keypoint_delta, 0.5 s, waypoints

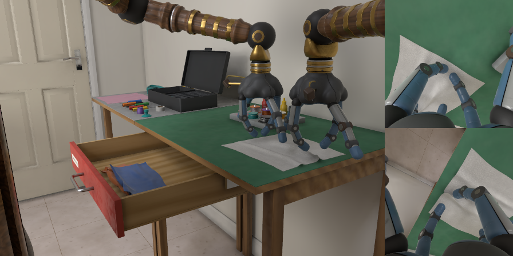R 301 269 815, 0 100 0, -26 0 96, 195, tips 0 -148 155, 26 0 178, 0 136 163, -26 0 179. L 198 285 1003, 0 100 -1, -27 1 96, 195, tips 0 148 155, 15 0 179, 0 -138 162, -15 0 179. Base. Camera 1134, -1 26 97, 100 3 0

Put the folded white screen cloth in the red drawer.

R499508501t500500500i501500500m500500500r499500500 L500500500t500499500i500500500m500499499r500500500 B500500500
